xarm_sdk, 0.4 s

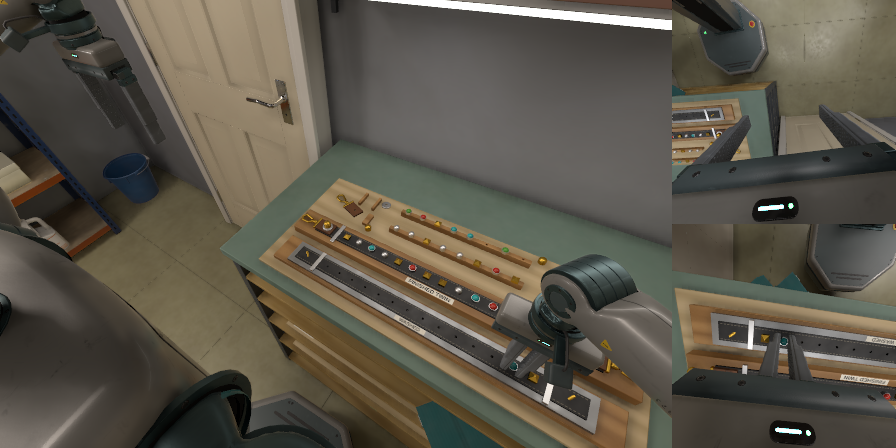R 423 -412 48, 0 0 -100, 7 100 0, 14. L 401 397 334, 0 0 -100, 0 100 0, 128. Base. Camera 118 -285 666, 54 39 -74, 51 -86 -8
right.set_servo_cartesian([422.9, -412.2, 48.0, 180.0, 0.0, 175.8])
right.set_gripper_position(95)
left.set_servo_cartesian([401.2, 397.1, 333.9, -179.8, -0.2, 179.9])
left.set_gripper_position(850)
base.move(0.0, 0.0, 0.0)

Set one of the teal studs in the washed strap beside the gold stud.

right.set_servo_cartesian([422.8, -412.3, 47.8, 179.9, 0.0, 175.7])
right.set_gripper_position(194)
left.set_servo_cartesian([401.5, 396.9, 333.9, -179.8, -0.2, 179.9])
